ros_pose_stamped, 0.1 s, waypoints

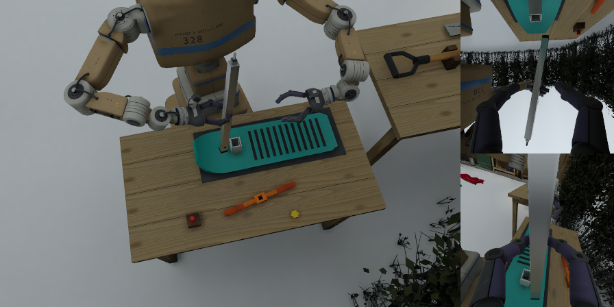R 421 -55 346, 5 94 -34, 98 1 18, 21, tips 0 -18 146, 0 20 146. L 463 147 293, -16 -95 -26, 99 -17 0, 59, tips 0 38 146, 0 -37 147. Base. Camera 956 -244 1379, -35 13 -93, 37 93 -1
right_pose: {position: {x: 0.4213, y: -0.0546, z: 0.3462}, orientation: {x: -0.537, y: -0.618, z: -0.453, w: 0.352}}
right_gripper: {position: 0.0213}
right_thumb: {thumb_x: 0.0000, thumb_y: -0.0175, thumb_z: 0.1456}
right_index: {index_x: 0.0000, index_y: 0.0204, index_z: 0.1459}
left_pose: {position: {x: 0.4633, y: 0.1475, z: 0.2932}, orientation: {x: 0.608, y: 0.511, z: -0.465, w: 0.392}}
left_gripper: {position: 0.0592}
left_thumb: {thumb_x: 0.0000, thumb_y: 0.0383, thumb_z: 0.1463}
left_index: {index_x: 0.0000, index_y: -0.0375, index_z: 0.1470}
base: {forward: 0.0000, left: 0.0000, turn_left: 0.000}

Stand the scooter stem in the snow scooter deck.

right_pose: {position: {x: 0.4306, y: -0.0309, z: 0.3495}, orientation: {x: -0.574, y: -0.533, z: -0.477, w: 0.398}}
right_gripper: {position: 0.0067}
right_thumb: {thumb_x: 0.0000, thumb_y: 0.0074, thumb_z: 0.1335}
right_index: {index_x: 0.0000, index_y: -0.0149, index_z: 0.1275}
left_pose: {position: {x: 0.4627, y: 0.1467, z: 0.2936}, orientation: {x: 0.608, y: 0.511, z: -0.465, w: 0.392}}
left_gripper: {position: 0.0591}
left_thumb: {thumb_x: 0.0000, thumb_y: 0.0379, thumb_z: 0.1459}
left_index: {index_x: 0.0000, index_y: -0.0379, index_z: 0.1470}
base: {forward: -0.0002, left: -0.0009, turn_left: 0.000}
